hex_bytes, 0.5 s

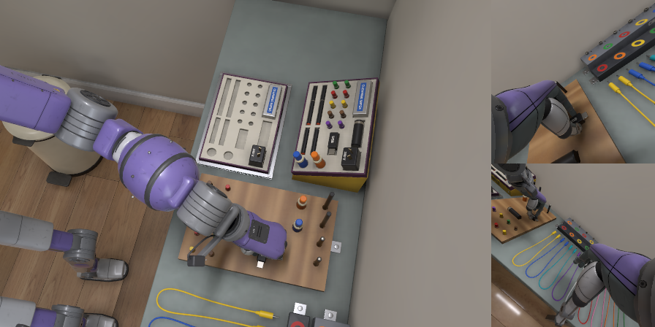R -215 785 -58, -10 99 0, 99 10 -7, 96, tips 15 -12 123, 21 106 124, 4 106 125, -13 107 122. L 22 894 168, 0 100 0, -98 0 21, 7, tips 15 -30 124, 16 -61 125, 6 -43 74, -10 -40 66. Base. Camera 914, -1 93 37, 100 2 0

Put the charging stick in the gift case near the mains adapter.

80080080080080080000080080080080080080080080080080080080077282E6F4837819800FFF80B78F7DA80B8667DE8017FE7CA8008017C2800800800
